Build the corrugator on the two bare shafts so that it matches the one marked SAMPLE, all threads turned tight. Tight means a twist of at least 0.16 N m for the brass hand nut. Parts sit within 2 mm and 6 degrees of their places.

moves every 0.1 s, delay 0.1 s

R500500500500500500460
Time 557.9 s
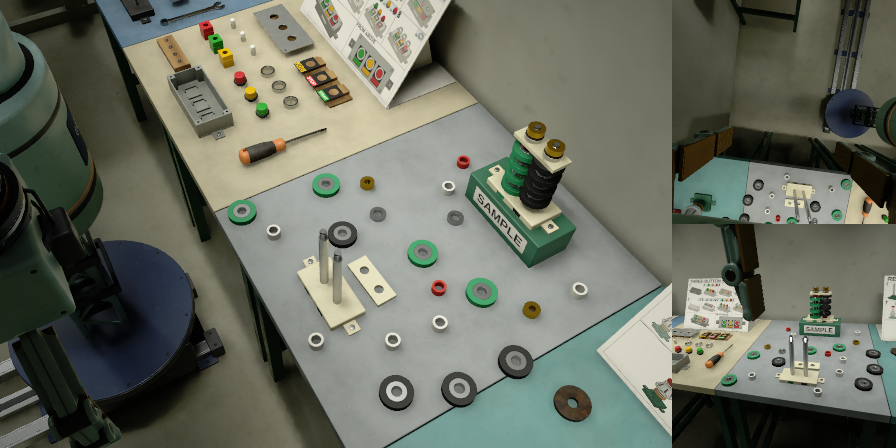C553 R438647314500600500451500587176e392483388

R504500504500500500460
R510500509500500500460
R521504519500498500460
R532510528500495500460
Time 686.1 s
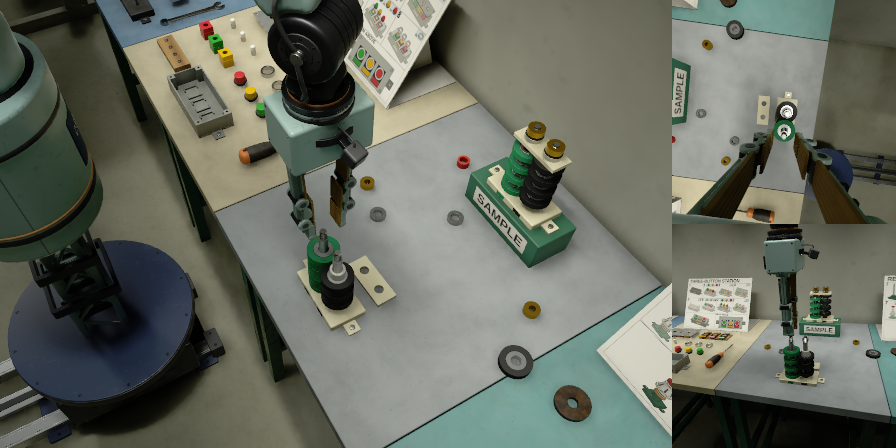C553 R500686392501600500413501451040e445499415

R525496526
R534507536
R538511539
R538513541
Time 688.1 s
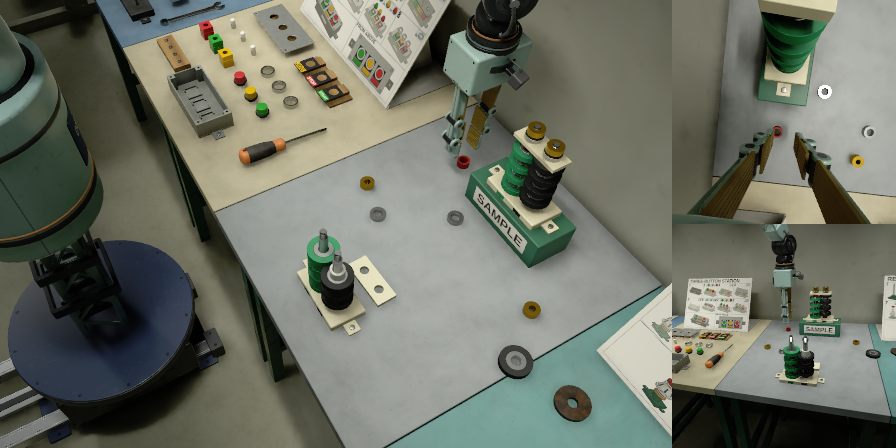C553 R570723464498600499413498451040e495549461

R505518505
R501509501
hold
hold
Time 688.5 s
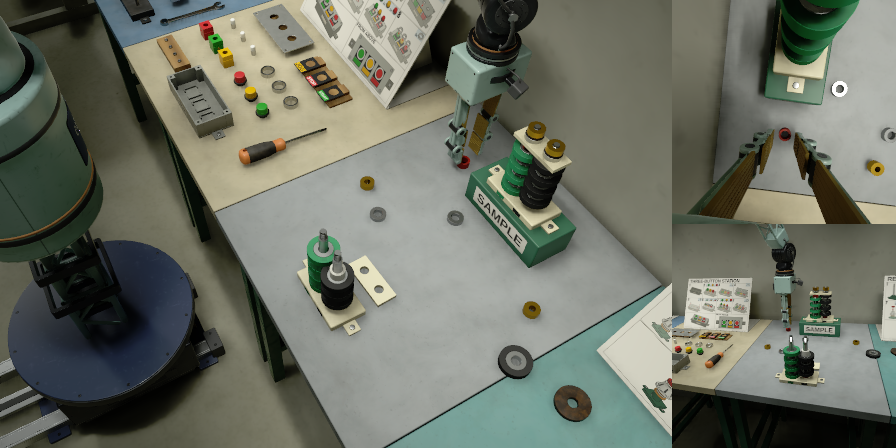C553 R571728466499600500413499451040e496552462

hold
R501506498
R501513496
R501517496
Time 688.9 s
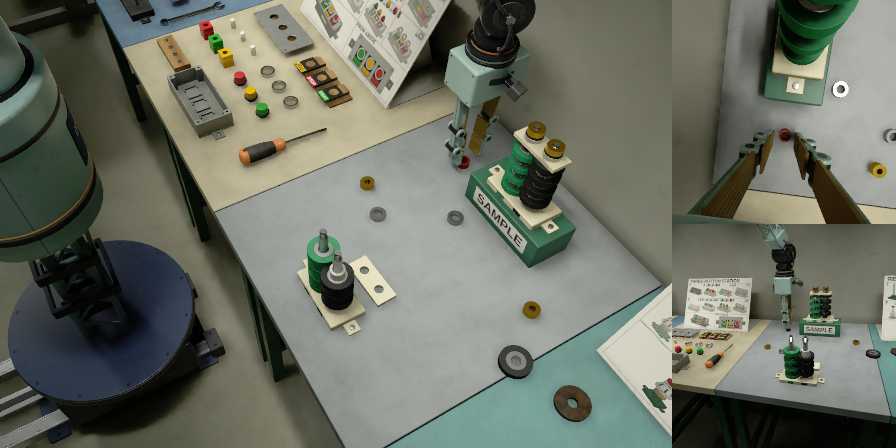C553 R571730465500600500413500451040e497554461

R500514498
R500507500
R500503500
hold
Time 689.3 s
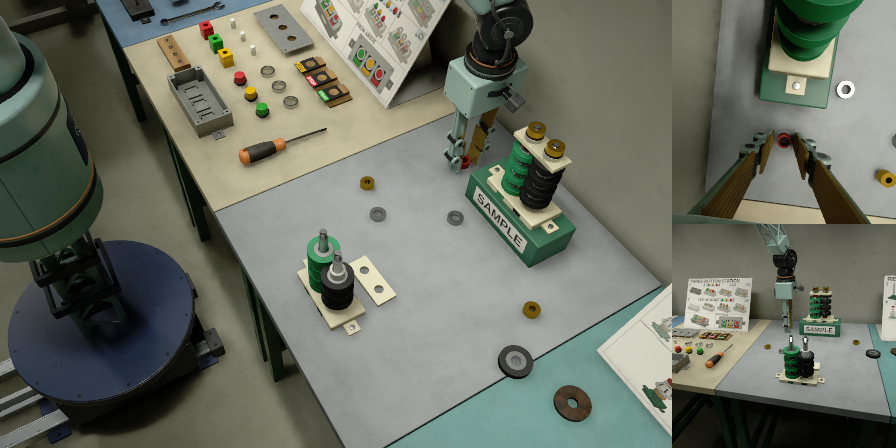C553 R571734465500600500413500451040e499556461

R500500500500500500476
hold
hold
hold
hold
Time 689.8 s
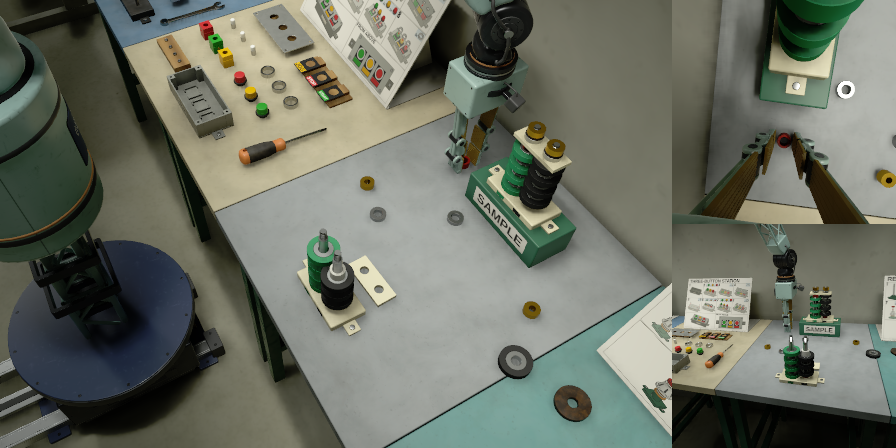C553 R571734465500600500413500451025e499556461

hold
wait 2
R498491498
R495481495
R486470485
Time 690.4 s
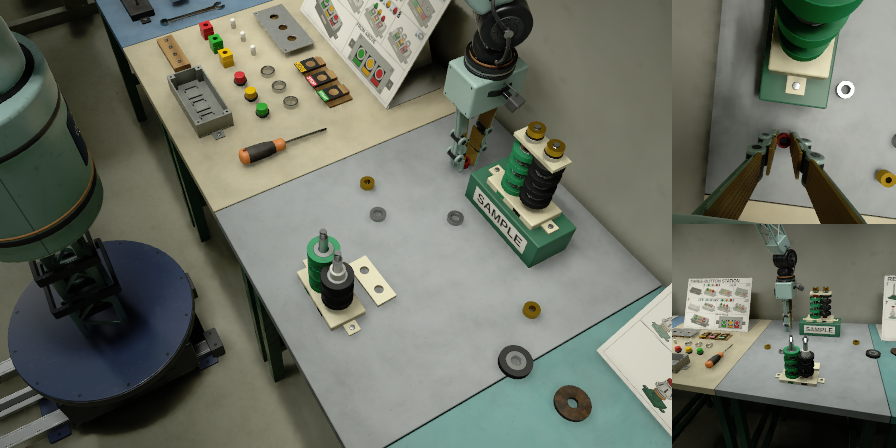C553 R571732464500600500413500451025e497553460

R476466475499500502500
R468466467
R465468464499500504500
R463471462498500504500
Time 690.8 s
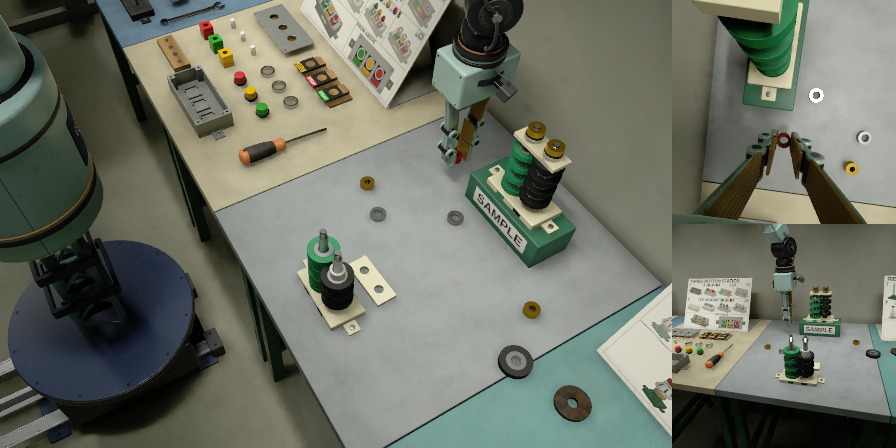C553 R561718454501600500413500451025e488537452

R463473462498500505500
R463474462498500505500
R463475461498500505500
R461476461
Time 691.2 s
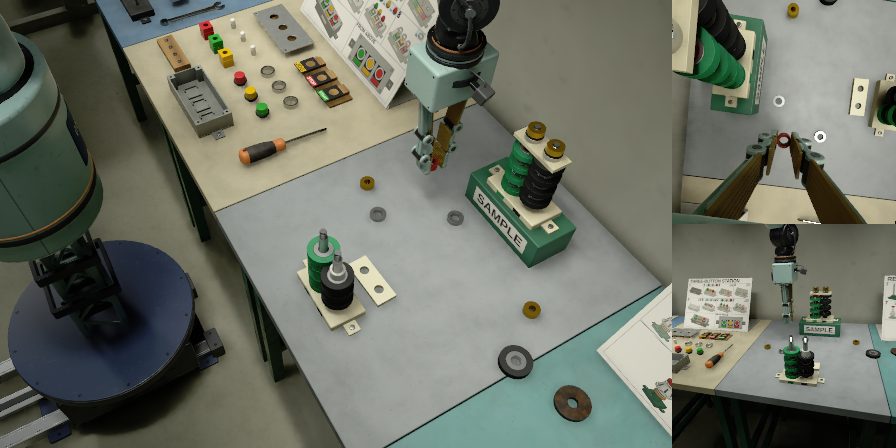C553 R545707438498600498413497451025e478525443

R461477460498500504500
R461479460498500504500
R461480460498500505500
R460481459498500505500
